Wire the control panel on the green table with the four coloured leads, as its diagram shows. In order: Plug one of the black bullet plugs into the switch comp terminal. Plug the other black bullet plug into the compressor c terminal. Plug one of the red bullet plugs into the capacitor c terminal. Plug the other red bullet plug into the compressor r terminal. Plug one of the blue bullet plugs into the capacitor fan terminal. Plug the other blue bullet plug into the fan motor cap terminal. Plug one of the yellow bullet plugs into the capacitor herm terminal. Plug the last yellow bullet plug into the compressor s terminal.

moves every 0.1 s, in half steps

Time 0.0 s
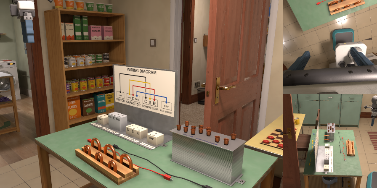C513 R402503467500600499552500415110e379475383

hold
B501500496
B503500485
B506500469
R503500500 B509500449
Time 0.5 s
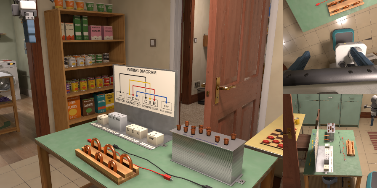C513 R404503466500600500551500414110e380475383

R504500499 B512499431
B514499416
B515499404
B516499394
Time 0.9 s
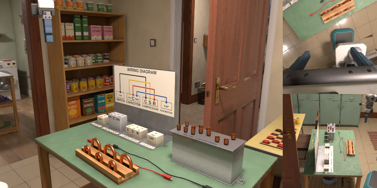C513 R424503462500600499538500407110e387475383

R500500500 B517497391
R505500496500502500500 B516497391
R502500499 B513498397
B511495413
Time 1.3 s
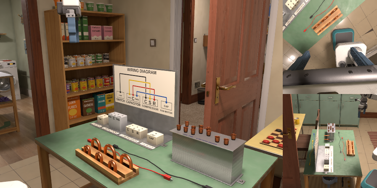C513 R449503451500600499516500401110e396475381

B510494430
R500500500 B506494447
R494500505500498500500
B503493488
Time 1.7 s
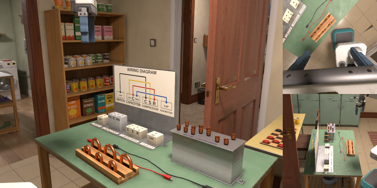C513 R460503442499600500505500400110e400475380

R497500502 B505492504
R500500503 B510492523
B514493544
R498500501 B518494567
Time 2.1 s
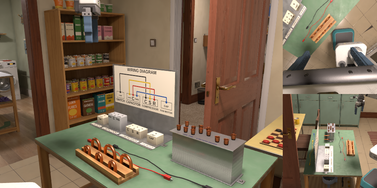C513 R463503443499600500506500400110e403475380

B521495588
B525496605
R501500502500498500500 B528497620
R498500501 B531499632
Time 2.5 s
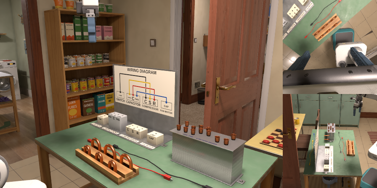C513 R461503455500600500520500402110e410475384

B532500639
R498500501 B533502643
B534503642
B533504638
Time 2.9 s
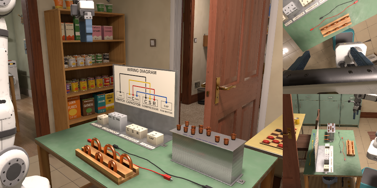C513 R450503472500600500542500409110e418475391

B530503629
B526504617
B522506600
B517506582
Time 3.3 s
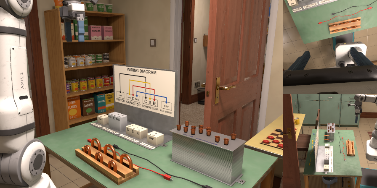C513 R437503486500600499562500422110e424475399

R500498497 B512507562
B508509541
R504502505500502500500
R503500498
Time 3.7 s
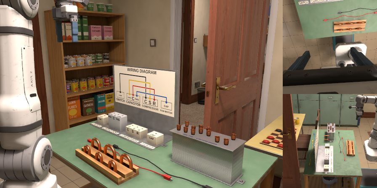C513 R429503490500600499570500429110e425475403

R502498496
hold
hold
hold
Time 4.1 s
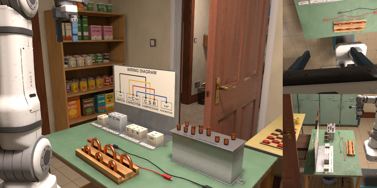C513 R429503490500600500570500428110e425475402

hold
R500500500
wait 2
B500500500
R502504499503500498500
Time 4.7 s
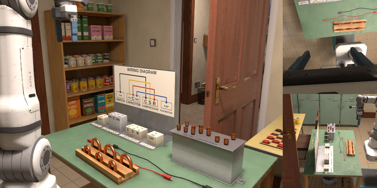C513 R429503489500600500570500428110e425475402

R502510499507500492500
R502520496515500486500
R503528495521500478500
R508534491526500475500
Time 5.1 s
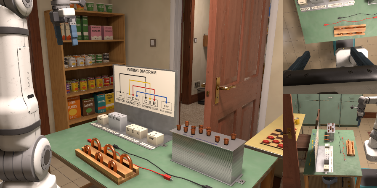C513 R429507489509599509570500428110e425475395

R510538490526498472500
R511540491528498471500
R511538491526498472500
R511532491524496476500
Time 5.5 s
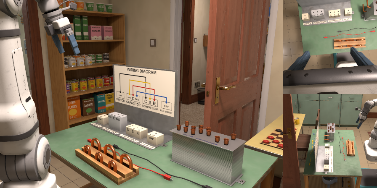C513 R432515487527592527571500429110e426476380

R511526494519496482500
R508518497513498487500
R506512498508498491500
R502506499
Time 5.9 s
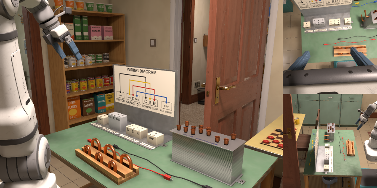C513 R433519486536586537572500431110e428477373

hold
hold
hold
R504510499498504504460
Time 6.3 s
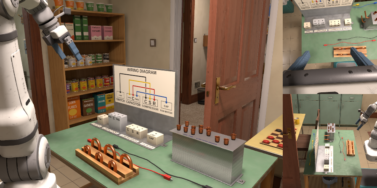C513 R433519486536585538572500431110e428477373

R512522499495510507460
R520540500489516511460
R526554500485522517460
R531566501483526521460
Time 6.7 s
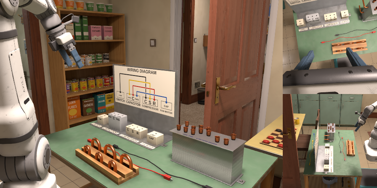C513 R437528486532591526563500422083e426476377

R531570501483528524460
R530570499484530525460
R530568499486530524460
R530568499487530525465
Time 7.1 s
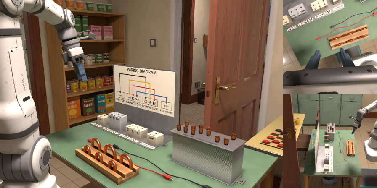C513 R443542486520597511546500411047e424475386

R528568501487530525500
R527566502490530526500
R525564503491530527500
R525564503494530528500
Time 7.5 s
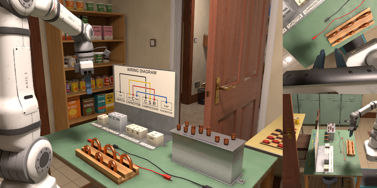C513 R449555486502600501526500403026e425475397

R527564505494530528500
R527562505495530527500
R525560506498532527500
R525560506498532527500
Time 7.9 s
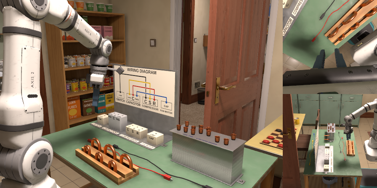C513 R454568488483598500504500400026e430476407

R526560507501532527500
R526560510503530526500
R525558509503530526500
R523556510504532525500
